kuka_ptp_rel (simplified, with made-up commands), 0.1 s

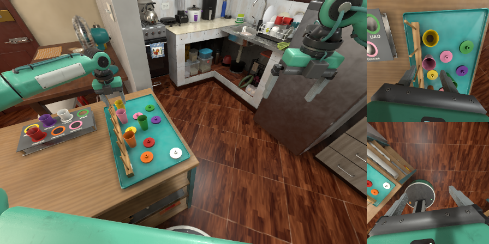R joints 114 51 -91 108 -70 102 -121, 522 -248 324, 0 0 -100, 0 -100 0, 110. L joints 93 57 -93 88 91 -89 53, 636 403 138, 0 0 -100, 38 -93 -1, 65. Torso joints 566. Base. Camera 135 10 577, 68 9 -72, 13 -99 0

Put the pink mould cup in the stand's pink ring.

L: PTP_REL {A1 -0.88, A2 -0.05, A3 -0.11, A4 0.20, A5 -0.47, A6 0.87, A7 0.27}
